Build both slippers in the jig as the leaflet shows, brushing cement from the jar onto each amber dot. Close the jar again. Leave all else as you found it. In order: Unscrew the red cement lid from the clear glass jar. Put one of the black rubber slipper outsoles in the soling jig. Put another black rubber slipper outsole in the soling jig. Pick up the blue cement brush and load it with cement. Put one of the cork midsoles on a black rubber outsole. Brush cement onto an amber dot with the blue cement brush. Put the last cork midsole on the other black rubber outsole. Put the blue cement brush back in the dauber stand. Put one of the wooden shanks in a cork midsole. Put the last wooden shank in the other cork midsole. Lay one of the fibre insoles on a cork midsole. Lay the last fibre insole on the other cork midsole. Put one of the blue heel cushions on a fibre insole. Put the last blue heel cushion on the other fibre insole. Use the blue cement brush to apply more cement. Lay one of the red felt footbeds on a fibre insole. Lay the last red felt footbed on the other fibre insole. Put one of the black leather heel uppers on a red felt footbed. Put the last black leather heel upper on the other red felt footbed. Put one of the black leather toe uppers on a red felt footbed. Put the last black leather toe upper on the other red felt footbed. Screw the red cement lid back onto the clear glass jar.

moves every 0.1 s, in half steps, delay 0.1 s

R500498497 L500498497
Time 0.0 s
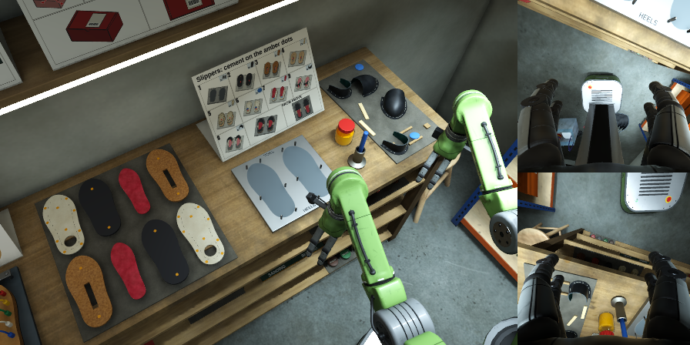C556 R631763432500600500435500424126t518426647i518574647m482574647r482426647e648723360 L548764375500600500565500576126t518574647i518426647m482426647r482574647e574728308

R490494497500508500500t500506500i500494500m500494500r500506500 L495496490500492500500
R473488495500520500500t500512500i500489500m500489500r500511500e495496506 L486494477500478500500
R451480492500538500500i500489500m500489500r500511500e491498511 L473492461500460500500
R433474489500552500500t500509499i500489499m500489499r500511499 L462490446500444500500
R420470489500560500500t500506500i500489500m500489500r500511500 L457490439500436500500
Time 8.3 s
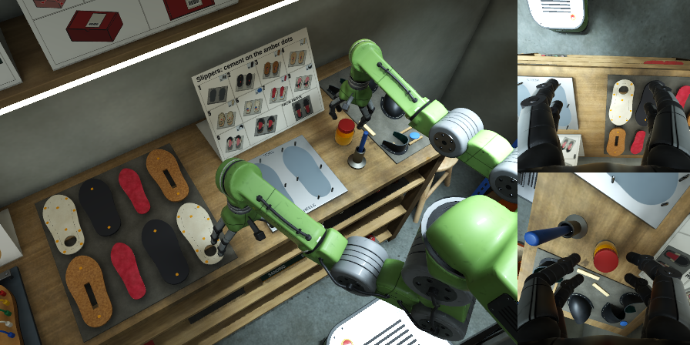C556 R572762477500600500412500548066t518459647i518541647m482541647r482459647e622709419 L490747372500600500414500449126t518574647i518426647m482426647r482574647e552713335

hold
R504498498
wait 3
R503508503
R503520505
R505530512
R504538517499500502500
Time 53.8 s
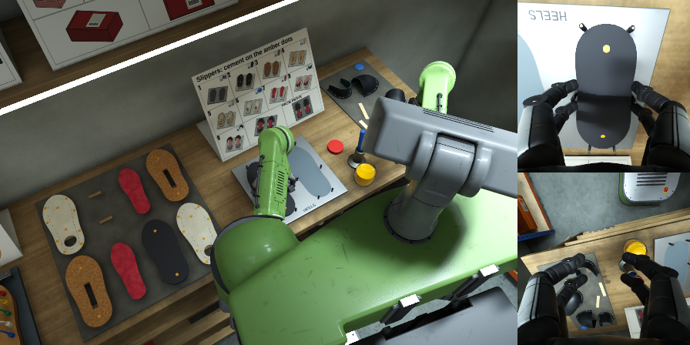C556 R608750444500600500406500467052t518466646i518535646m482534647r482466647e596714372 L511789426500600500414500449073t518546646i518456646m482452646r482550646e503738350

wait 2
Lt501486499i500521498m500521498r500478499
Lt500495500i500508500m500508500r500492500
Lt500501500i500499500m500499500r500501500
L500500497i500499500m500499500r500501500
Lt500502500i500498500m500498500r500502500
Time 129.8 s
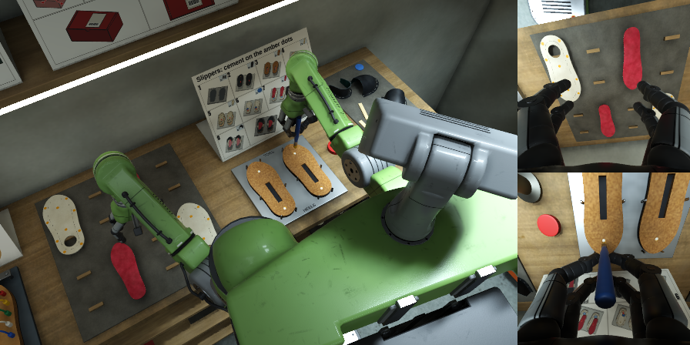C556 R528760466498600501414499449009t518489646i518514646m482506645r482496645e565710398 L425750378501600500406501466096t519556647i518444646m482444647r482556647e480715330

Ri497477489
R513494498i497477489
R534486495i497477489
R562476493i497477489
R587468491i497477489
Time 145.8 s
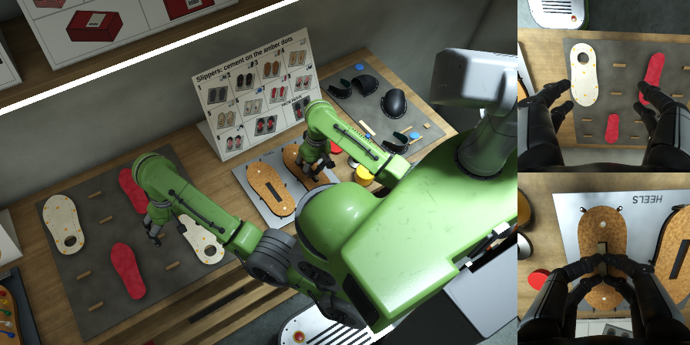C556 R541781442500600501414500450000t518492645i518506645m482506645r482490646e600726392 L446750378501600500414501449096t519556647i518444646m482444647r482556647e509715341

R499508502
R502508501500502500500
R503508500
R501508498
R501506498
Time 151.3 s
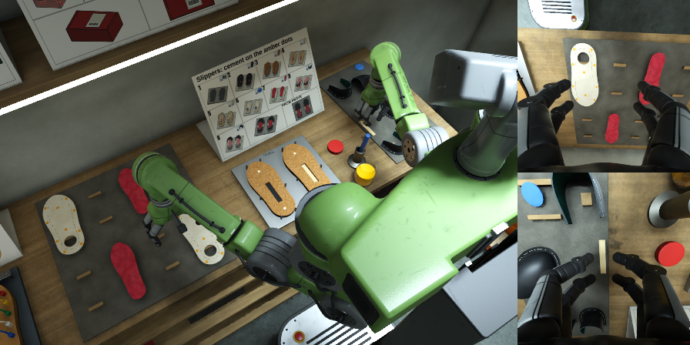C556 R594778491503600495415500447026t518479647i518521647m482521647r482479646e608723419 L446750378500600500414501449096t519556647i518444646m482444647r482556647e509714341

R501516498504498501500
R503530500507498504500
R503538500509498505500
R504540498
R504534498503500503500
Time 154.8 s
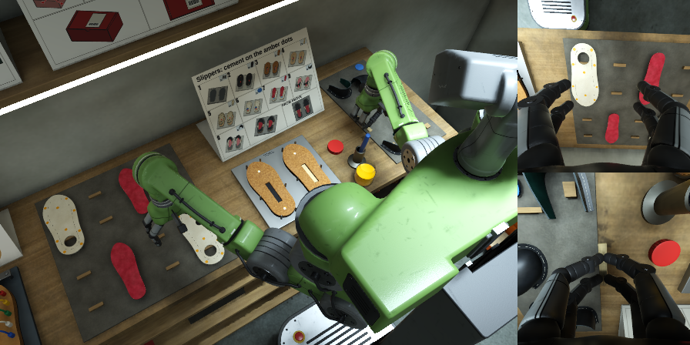C556 R585779486500600501416500446000t518494645i518507646m482507645r482491646e606726413 L447750378500600500414500449096t519556647i518444646m482444647r482556647e509714341

R407472449500502500500
R407480446
R408484442
R410486439
R412488437499502502500
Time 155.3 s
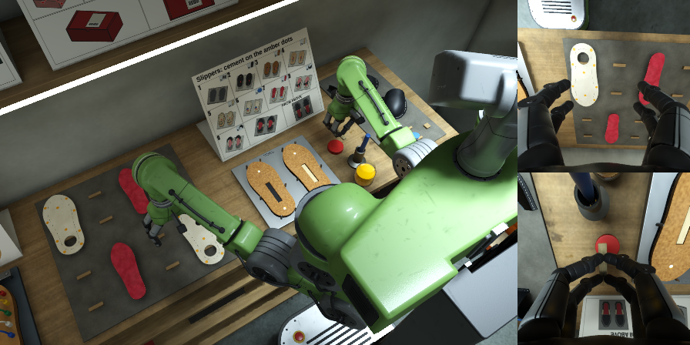C556 R560773472500600501416501446000t518494645i518507646m482507645r482491646e599723406 L446750378500600500414501449096t519556647i518444646m482444647r482556647e509714341

R414492434
R417494431e472498484 Le499498502
R418496430
R419496428499502502500
R423500424
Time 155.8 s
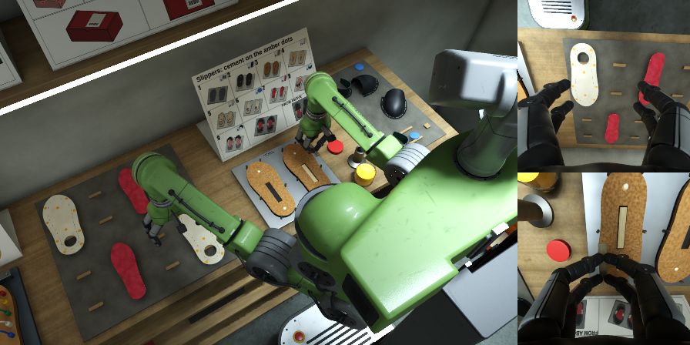C556 R537772454500600501415501448000t518494645i518507646m482507645r482491646e592721401 L446750378501600500414501449096t519556647i518444646m482444647r482556647e509714341

R426500423
R429504420
R430506419499502502500
R434512417
R440520419
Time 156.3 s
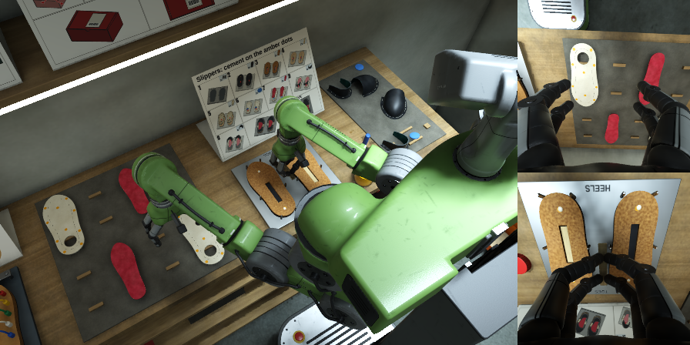C556 R518774433501600501414501449000t518494645i518507646m482507645r482491646e585720395 L446750378501600500414501449096t519556647i518444646m482444647r482556647e509714341

R459528441
R479530469
R494524489
R500518497
R503510500
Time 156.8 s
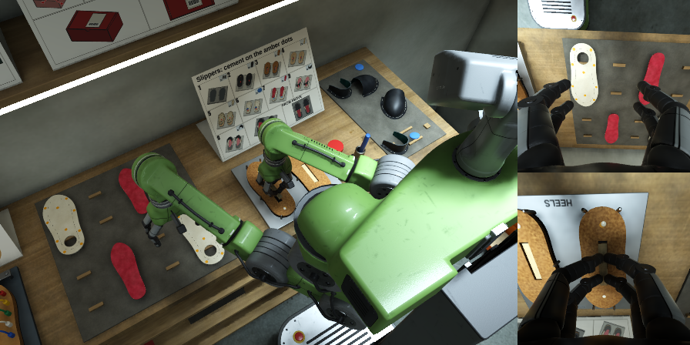C556 R512780425501600500414501449000t518494645i518507646m482507645r482491646e582721393 L446750378501600500414501449096t519556647i518444646m482444647r482556647e509714341

hold
R503500500
hold
R503500500
hold
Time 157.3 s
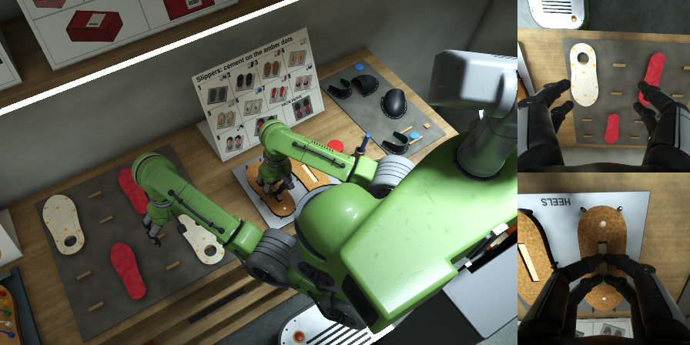C556 R512781425500600500414500449000t518494645i518507646m482507645r482491646e582722393 L446750378501600500414501449096t519556647i518444646m482444647r482556647e509714341

hold
hold
R504498498
hold
hold
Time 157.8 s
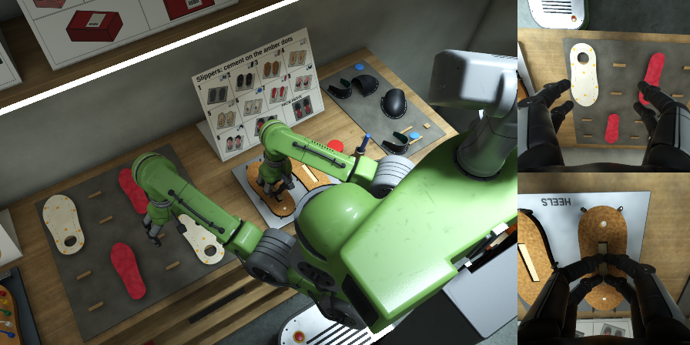C556 R512781425500600500414500449000t518494645i518507646m482507645r482491646e583722393 L446750378501600500414501449096t519556647i518444646m482444647r482556647e509714341

hold
R504502501500502500500
R503506503500504500500
R502508504
R502508501
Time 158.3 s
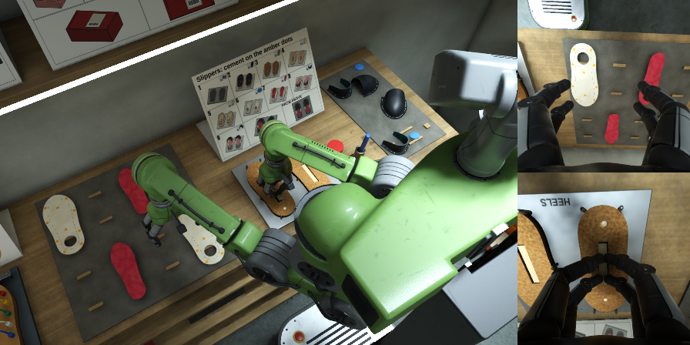C556 R512783425500600500413500450000t518494645i518507646m482507645r482491646e582723393 L446750378501600500414501449096t519556647i518444646m482444647r482556647e509714341

R503508500
R501508498
R501506498
R503504500
R503504500
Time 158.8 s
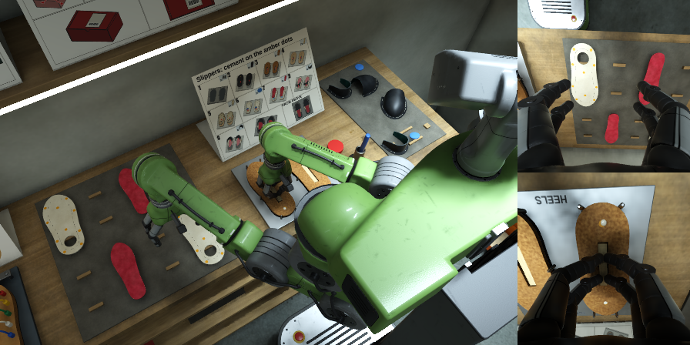C556 R512784425500600500413500450000t518494645i518507646m482507645r482491646e582723393 L446750378501600500414501449096t519556647i518444646m482444647r482556647e509714341

R503506500
R503508500
R503498500
hold
hold
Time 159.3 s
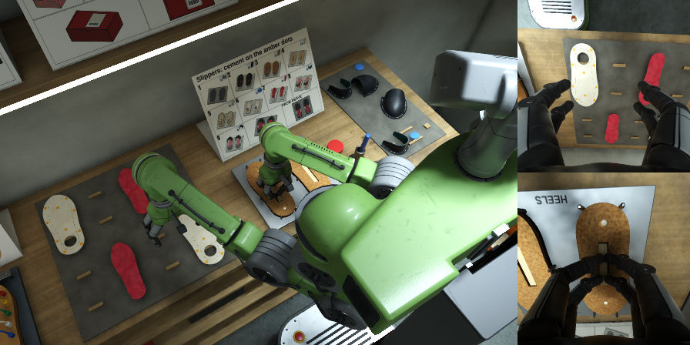C556 R512784425500600500413500450000t518494645i518508646m482508645r482491645e582723393 L446750378501600500414501449096t519556647i518444646m482444647r482556647e509714341

hold
hold
hold
R503492497
R503486497
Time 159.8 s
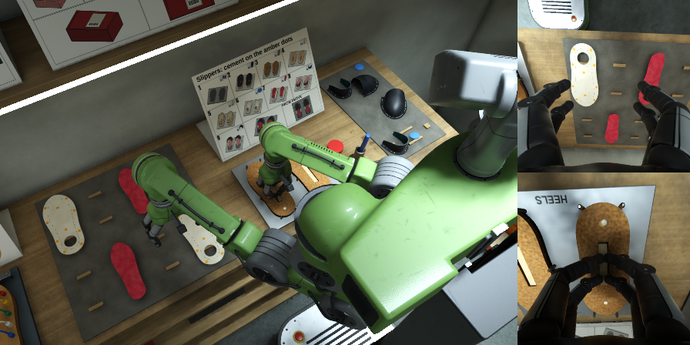C556 R512784425500600500413500450000t518494645i518508646m482508645r482491645e582723393 L446750378501600500414501449096t519556647i518444646m482444647r482556647e509714341

R501484498
R503486500
R503490500
R504494498
hold
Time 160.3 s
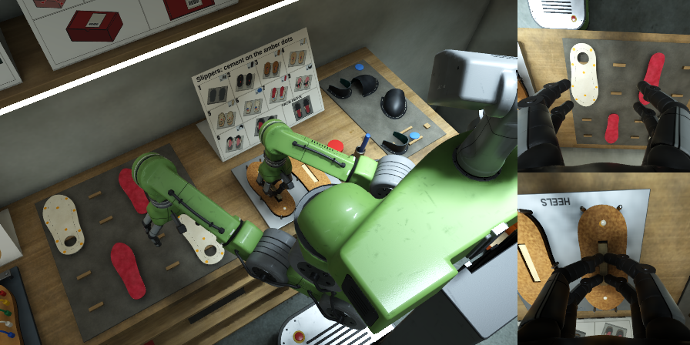C556 R512781425500600500413500450000t518494645i518508646m482508645r482491645e582722393 L446750378501600500414501449096t519556647i518444646m482444647r482556647e509714341

hold
hold
R500502500499500502500
R500506500
R502508501
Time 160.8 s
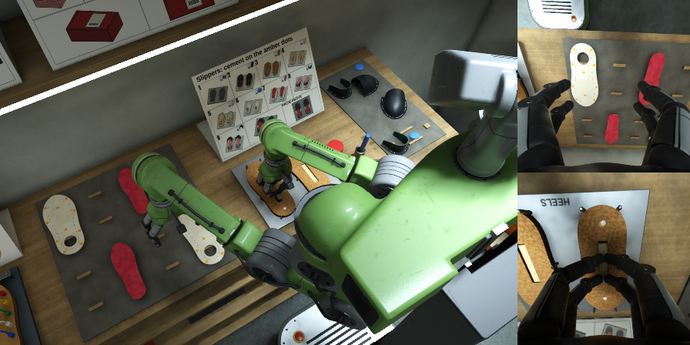C556 R512782425500600500413500450000t518494645i518508646m482508645r482491645e582722393 L446750378501600500414501449096t519556647i518444646m482444647r482556647e509714341

R502510501
R502510501
R503510500
R504508498
R503506497
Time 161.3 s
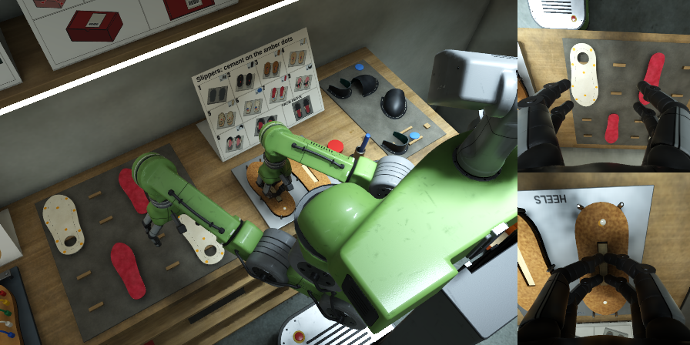C556 R512785425500600500413500450000t518494645i518508646m482508645r482491645e582723393 L446750378501600500414501449096t519556647i518444646m482444647r482556647e509714341

R501504498
R503504500
R503504500
R503506500
R503508500
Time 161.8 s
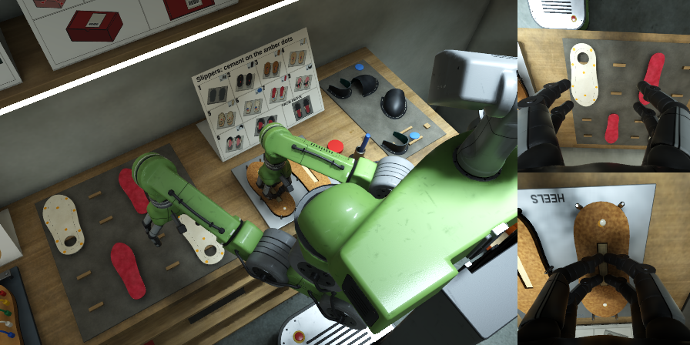C556 R511786425499600500413499450000t518494645i518507646m482508645r482491646e582724394 L446750378501600500414501449096t519556647i518444646m482444647r482556647e509714341

R503498500
hold
hold
hold
hold
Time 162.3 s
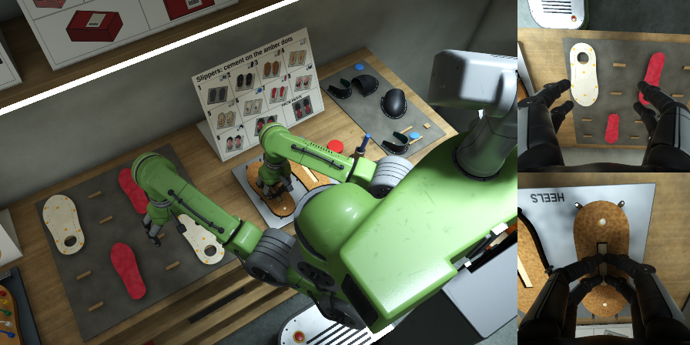C556 R511785425500600500413499450000t518494645i518507646m482508645r482491646e582724394 L446751378501600500414501449096t519556647i518444646m482444647r482556647e509714341

hold
Li500499500
Rt500502498i500493496m500494496r500507496
Rt500493501i500505500m500505500r500496500
Rt500487501i500512501m500512501r500490501
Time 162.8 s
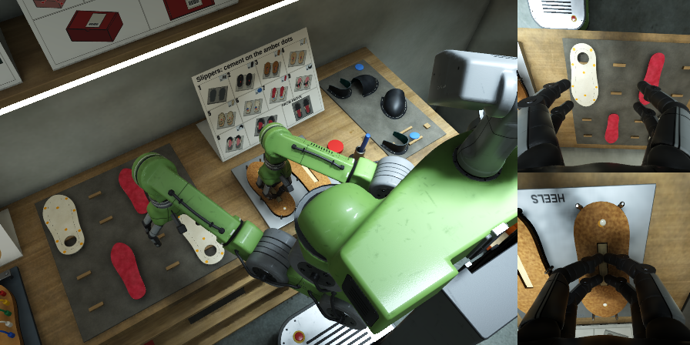C556 R511785425500600500413499450000t518493645i518507645m482507645r482490645e582724394 L446750378501600500414501449096t519556647i518444646m482444647r482556647e509714341

Rt500487502i500514502m500514502r500489501
Rt500490501i500510501m500510501
Rt500493501m500504501r500496501
hold
Rr500498501 L504502501
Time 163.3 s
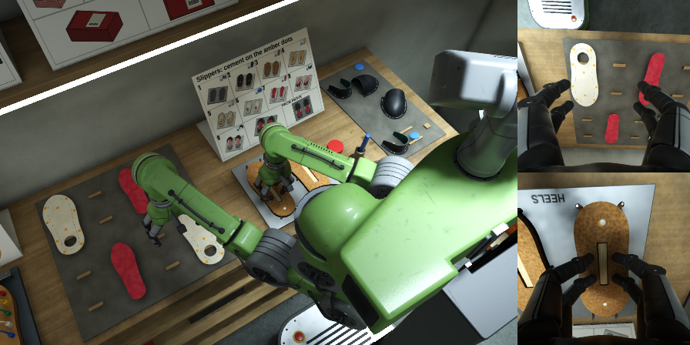C556 R511785425500600500413499450026t518478646i518520646m482520646r482481646e582723394 L446750378501600500414501449096t519556647i518444646m482444647r482556647e509714341

R503492500 L513516509
R504476501t500503499i500496499m500495499r500504499 L524534518
R510446506t500508498i500490497m500489497r500511497 L535554530
R523424517500498500500t500512496i500485495m500484494r500516494 L542570537500502500500
R542422534t500500501i500503501m500504501r500496501 L547578538e525552498
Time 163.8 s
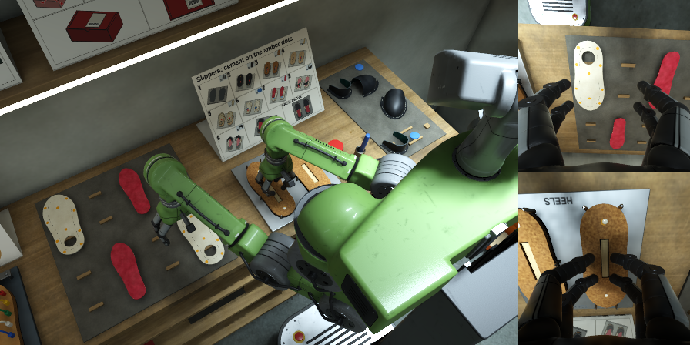C556 R513776427499600500413499450012t518484645i518512644m482511644r482489644e584720394 L452761383501600500414500449096t519556647i518444646m482444647r482556647e512723342

R560428549 L544576535
R574440558e529486515 L530562523502500501500e510526501
R581450562r500495501 L516544512
R586460563t500499500 L507528504
R587466562 L503514500
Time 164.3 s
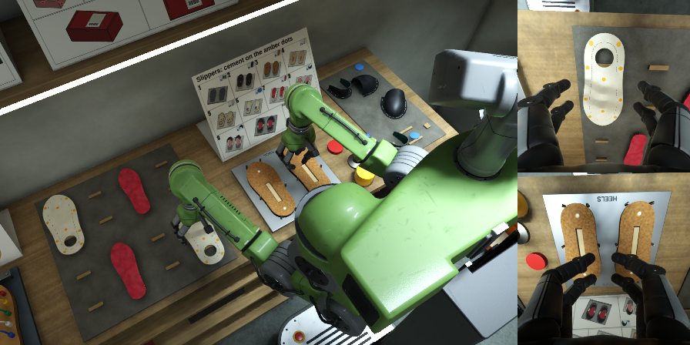C556 R532761442499600500414499450023t518480647i518519646m482520647r482480647e592715396 L459776389500600500414500449096t519556647i518444646m482444647r482556647e516731341

R590472561 L501506498
R592474558 L501504498e499514502
R595478555
R598480555
R599482554
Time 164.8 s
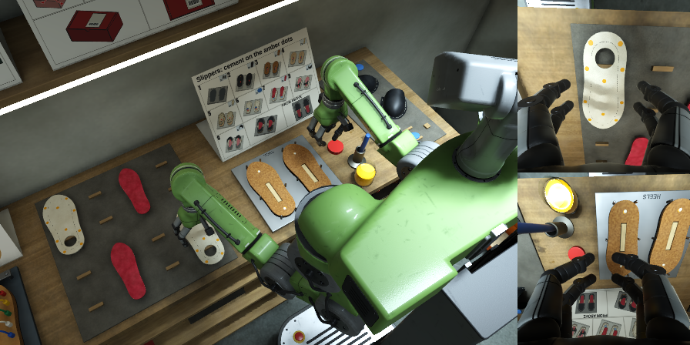C556 R555754457499600499414499450024t518480647i518520646m482520647r482480647e601715399 L459778389500600500414500449096t519556647i518444646m482444647r482556647e516733341

R599486551
R601488548
R601488545
R602490541
R604490539
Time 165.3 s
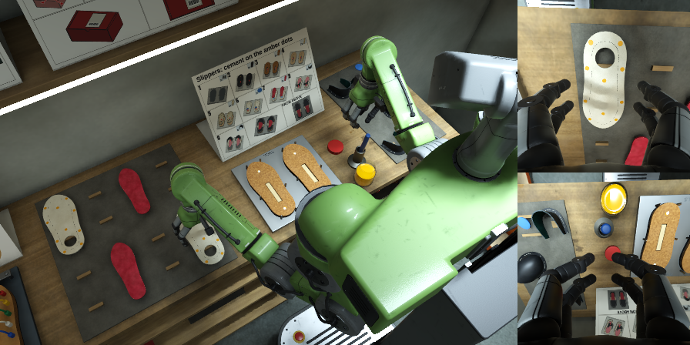C556 R582751470499600499414499450024t518480647i518520646m482520647r482480647e607715402 L459778389500600500414500449096t519556647i518444646m482444647r482556647e516733341

R606492536
R603494533
R599494529503500497500
R588494523
R569496517
